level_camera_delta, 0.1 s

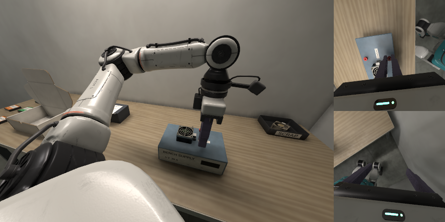R 448 95 -156, 0 100 0, 58 0 -81, 128. L 118 271 269, 0 100 0, -28 0 -96, 14. Base. Head 54 30. Camera 400, 0 50 86, 100 0 0

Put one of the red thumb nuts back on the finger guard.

R500500500 L490473506500483500486 B500500500
